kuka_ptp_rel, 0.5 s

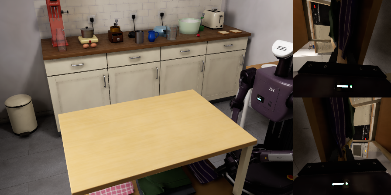R joints -7 19 -46 93 39 -9 -72, 514 -93 451, 96 8 -27, 27 0 96, 21. L joints -4 23 -49 93 41 -12 -68, 515 102 451, 96 -8 -28, -28 0 -96, 26. Torso joints 400. Base. Camera 1358 1028 1597, -33 -82 -47, -93 38 0

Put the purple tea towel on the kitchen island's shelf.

R: PTP_REL {A1 -1.27, A2 0.52, A3 -0.34, A4 1.44, A5 0.83, A6 0.17, A7 -0.59}
R: GRIP(25.8)
L: PTP_REL {A1 -1.15, A2 0.54, A3 -0.33, A4 1.43, A5 0.87, A6 0.09, A7 -0.61}
